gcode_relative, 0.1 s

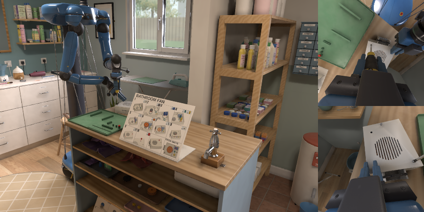R 405 -92 74, 75 -4 -66, -5 -100 0, 14. L 401 -216 201, 0 0 -100, -1 100 0, 33. Base. Camera 1185 -1917 639, -24 92 -30, 97 26 2

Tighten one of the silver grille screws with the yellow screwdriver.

T2 G91 G1 X-1.2 Y0.6 Z1.0 A0.0 B-0.3 C2.7 S0.0
